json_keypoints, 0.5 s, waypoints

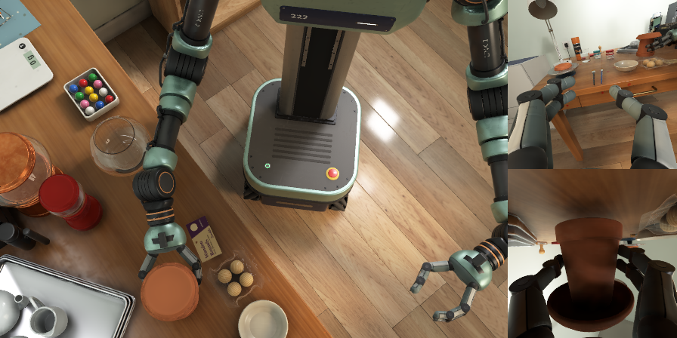R 673 -272 69, 88 30 -37, -32 95 0, 73, tips 0 -48 146, 12 42 147, -12 41 147. L 631 266 108, 66 -74 -7, -74 -64 -23, 50, tips 0 34 146, 12 -33 147, -12 -33 147. Camera 771 -81 1162, -34 -5 -94, -13 99 0
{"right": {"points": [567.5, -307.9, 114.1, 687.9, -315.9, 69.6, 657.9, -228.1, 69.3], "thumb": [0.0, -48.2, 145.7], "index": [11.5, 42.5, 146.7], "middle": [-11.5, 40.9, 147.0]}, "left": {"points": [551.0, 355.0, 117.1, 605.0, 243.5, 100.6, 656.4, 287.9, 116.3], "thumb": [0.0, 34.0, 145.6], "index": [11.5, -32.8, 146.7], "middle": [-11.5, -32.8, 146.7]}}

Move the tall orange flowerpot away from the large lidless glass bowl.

{"right": {"points": [603.4, -299.4, 109.3, 719.2, -275.4, 65.3, 679.0, -208.7, 65.0], "thumb": [0.0, -27.1, 143.6], "index": [11.5, 25.3, 144.7], "middle": [-11.5, 24.0, 144.7]}, "left": {"points": [550.7, 355.1, 117.3, 604.6, 243.6, 100.9, 656.1, 288.0, 116.7], "thumb": [0.0, 33.8, 145.9], "index": [11.5, -32.9, 146.9], "middle": [-11.5, -32.9, 146.9]}}
